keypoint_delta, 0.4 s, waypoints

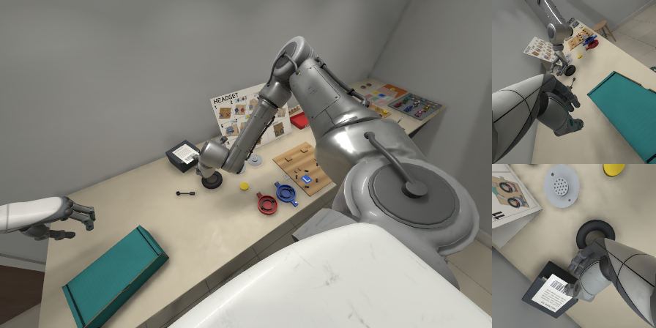R -215 552 483, -73 32 61, 25 95 -21, 27, tips 15 29 134, 25 72 136, 7 72 135, -11 43 72. L -455 457 154, 0 100 1, -74 0 -67, 24, tips 15 -30 135, 25 -71 136, 7 -71 136, -11 -43 71. Base. Camera 630, 0 76 65, 100 0 0

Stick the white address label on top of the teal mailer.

R486502512502510497497491501t501505500i500494500m500495500r500500500 L500500500496500497503500504t500500500i500500500r500500499 B500500500
